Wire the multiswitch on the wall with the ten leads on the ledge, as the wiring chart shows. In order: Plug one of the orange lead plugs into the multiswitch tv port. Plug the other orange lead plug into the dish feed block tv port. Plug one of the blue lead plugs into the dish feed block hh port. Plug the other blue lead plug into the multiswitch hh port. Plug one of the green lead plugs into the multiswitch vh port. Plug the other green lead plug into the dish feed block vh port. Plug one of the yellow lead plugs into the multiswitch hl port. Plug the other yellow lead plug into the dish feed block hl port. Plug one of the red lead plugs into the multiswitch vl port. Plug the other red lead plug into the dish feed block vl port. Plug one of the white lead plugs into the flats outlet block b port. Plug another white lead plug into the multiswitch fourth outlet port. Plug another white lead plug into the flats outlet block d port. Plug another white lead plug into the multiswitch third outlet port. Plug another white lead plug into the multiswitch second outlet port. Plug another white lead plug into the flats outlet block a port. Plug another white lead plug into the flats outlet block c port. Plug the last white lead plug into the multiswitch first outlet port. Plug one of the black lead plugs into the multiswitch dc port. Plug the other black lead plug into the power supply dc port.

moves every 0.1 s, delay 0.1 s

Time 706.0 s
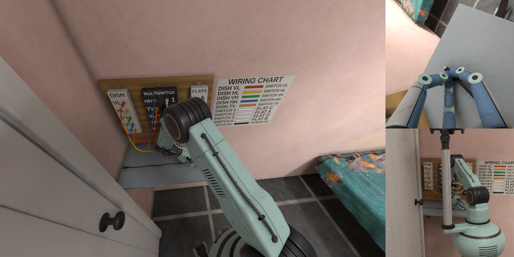C544 R508672361569571511429570490000t500497643i509502646m491502646e498555317 E475543

R501490490501495499500
R503489482502491499500
R507490474503487500500
R513491471503485502500
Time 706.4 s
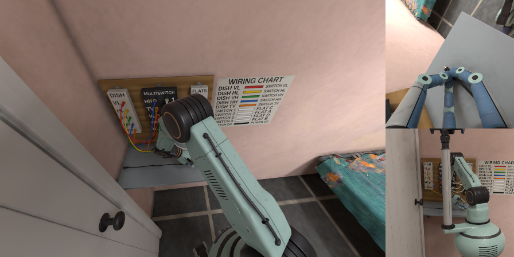C544 R509667356568570519431571485000t500498643i509502646m491502646e498547311 E475543

R525489479501485503500
R537486491499487505500
R544485501498489507500
R545486509498490508500
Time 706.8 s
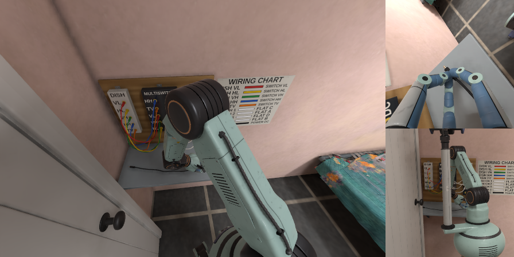C544 R521662349558574534431567471000t500498643i509502646m491502646e510533304 E475543

R537487514497491510500
R527489518497492513500
R515491521497493515500t500503498i487495493m512496493
R505493523498493516500t500513491i474488481m525488481
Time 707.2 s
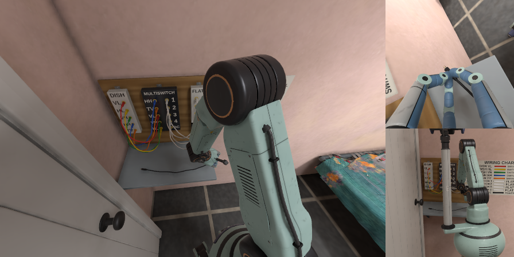C544 R535658356539584537425553459000t500498643i509502646m491502646e527524301 E475543

R497494524499493516500t500523482i464482466m535482467
R493496524499493517500
R491499523500493518500
R490500521501494517500
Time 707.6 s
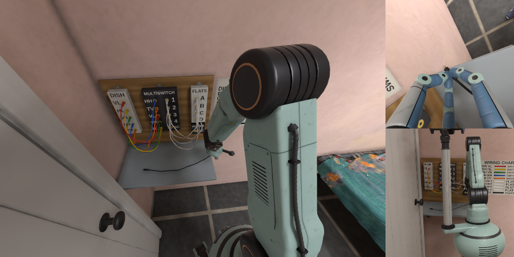C544 R533656367513591538419532450000t500498643i509502646m491502646e535522301 E475543

R490501514501495513500t500522483
R492500511502496510500
R494500510502498508500
R495501509502498507500
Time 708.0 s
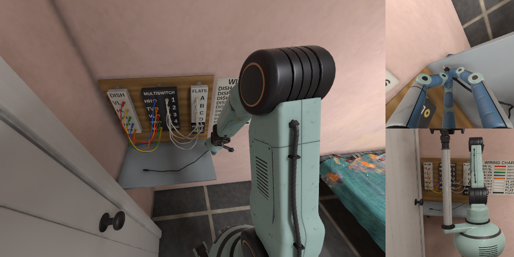C544 R529656373493591540418518445000t500498643i509502646m491502646e537524304 E475543

R494502508503497507500
R489503511504496511500
R485503515505495515500
R482505516506495517500
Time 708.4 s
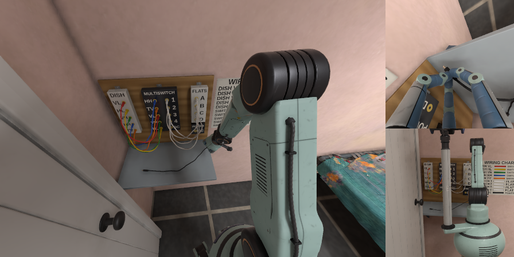C544 R524657378478587544419509442000t500498643i509502646m491502646e539527309 E475543

R481504515507495517500
R479503512508495517500
R479503509509496517500
R478502507509496516500
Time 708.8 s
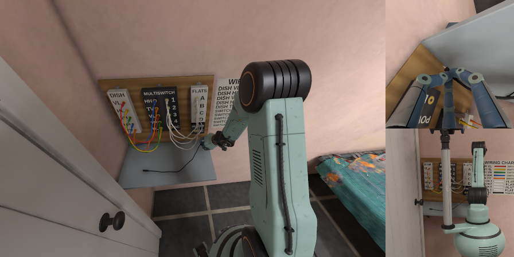C544 R515658384455573551423496436000t500498643i509502646m491502646e541534317 E475543

R476501506510496516500
R474499504510496517500
R474497501510496517500
R473494499510496516500
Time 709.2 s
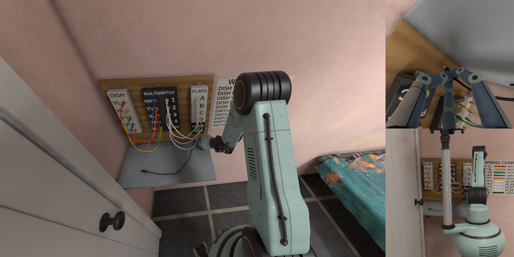C544 R504658387437552557428489431000t500498643i509502646m491502646e541542326 E475543

R473492498510497516500
R473489497510497517500
R473487496510497517500
R474486494510497516500
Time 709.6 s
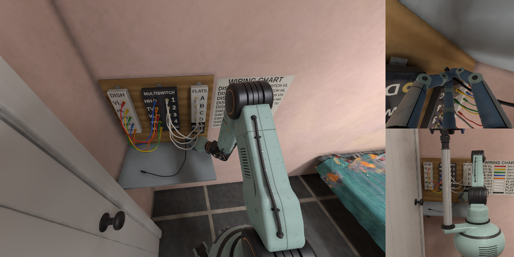C544 R492652386425527560435483426000t500498643i509502646m491502646e537551331 E475543

R475486492510497516500
R477484492509498517500
R478483493509498517500
R479481493510498517500
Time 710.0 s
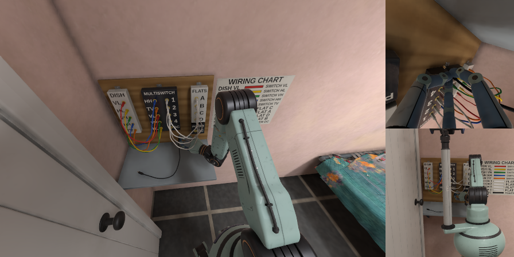C544 R481645383420499560442480421000t500498643i509502646m491502646e530559335 E475543

R482480494509499516500
R485482498507499514500
R489486502505499511500
R494492505503499507500
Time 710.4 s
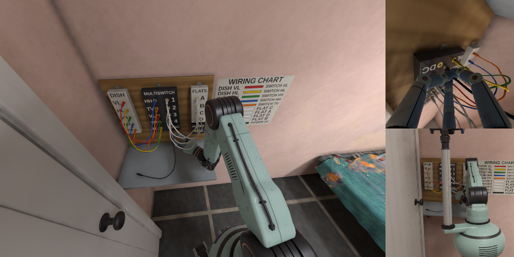C544 R474636382421475557448478418000t500498643i509502646m491502646e524565336 E475543

R497497504502499503500
R499499503
hold
hold
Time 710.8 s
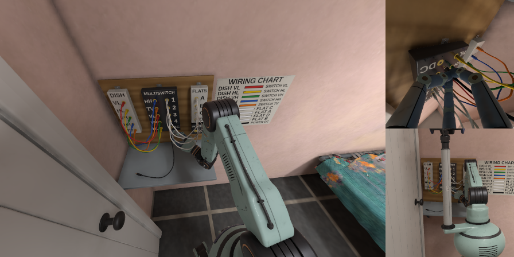C544 R473634383422470555449478417000t500498643i509502646m491502646e524566337 E475543

hold
R499501502500501500500
R499501504499501500500
R499501505499501500500
R500501505
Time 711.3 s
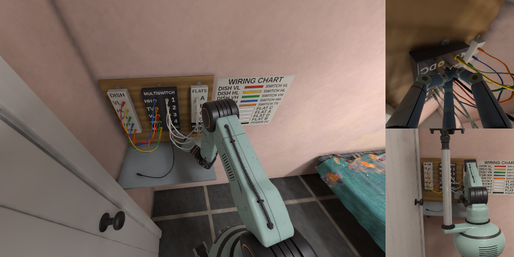C544 R473635385423471556449477417000t500498643i509502646m491502646e523566337 E475543

R500501505500501500500
R500500505
R499500504
R499500503
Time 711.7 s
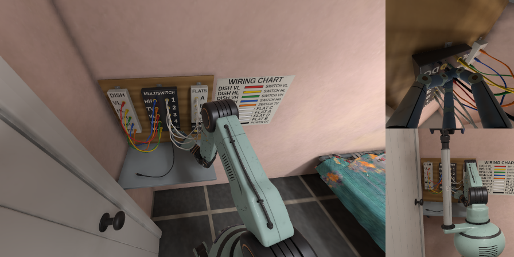C544 R473635387423471557448477418000t500498642i509502646m491502646e523567337 E475543

R500500503
hold
hold
hold
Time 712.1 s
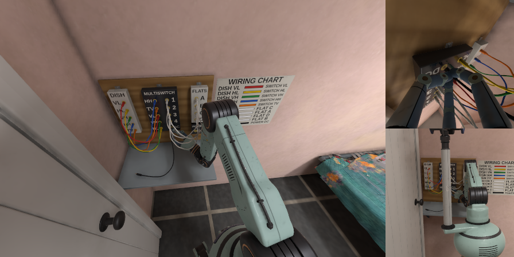C544 R473635387423471557448477418000t500498642i509502646m491503646e523567337 E475543

R499500505499502500500
R499500509499503500500
R498499511499504500500
R499499512498504500500
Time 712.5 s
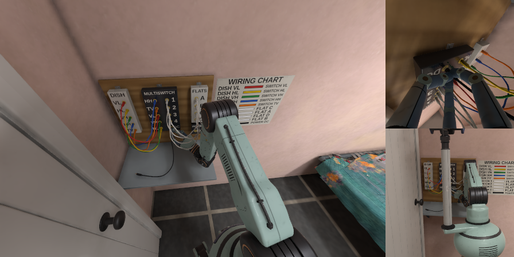C544 R473635389425471559446476420000t500499642i509503646m491504646e522567337 E475543

R499500510
hold
hold
hold
R500500502
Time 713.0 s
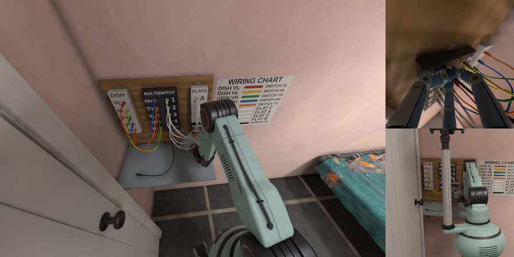C544 R472635390425472560445475420000t500500642i509504646m491504646e522567337 E475543

R500500497
R500500497t500520485
hold
R501500498
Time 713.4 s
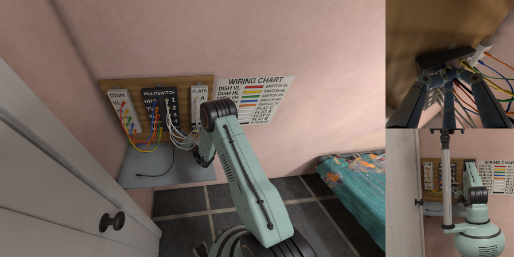C544 R473635388426472561444475421000t500499642i509503646m491503646e522566336 E475543

hold
R500500500
hold
hold
